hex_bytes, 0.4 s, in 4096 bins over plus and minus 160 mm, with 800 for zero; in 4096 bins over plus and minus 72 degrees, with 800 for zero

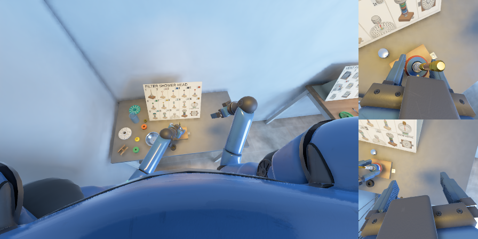R 245 630 395, -20 90 39, 89 0 45, 94. L 6 819 371, 35 79 51, 83 0 -56, 54. Base. Camera 905, 0 88 48, 100 0 0

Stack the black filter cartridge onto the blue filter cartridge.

8008008008008008000007158156BD8008008004FB800800800
